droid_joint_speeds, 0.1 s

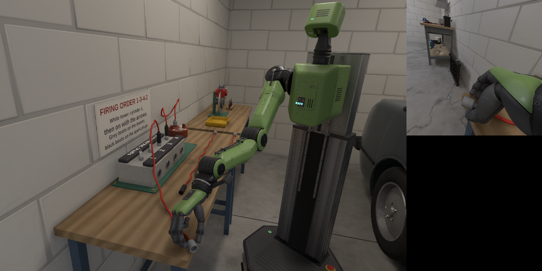R joints 45 -12 46 -40 21, 749 24 22, 21 40 -89, 97 -17 15, 33, tips 15 23 124, 24 70 125, 6 71 125, -10 40 66. Torso joints 646. Base. Camera 1111 447 516, -65 -69 -32, -74 68 3

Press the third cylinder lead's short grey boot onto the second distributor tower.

[-0.01, 0.00, -0.03, 0.04, 0.00, 0.66, 0.000, 0.000, 0.000, 0.000, 0.000, 0.000, 0.000, 0.000, 0.000, 0.000, 0.000, 0.000, 0.000, 0.000, 0.000, 0.00]
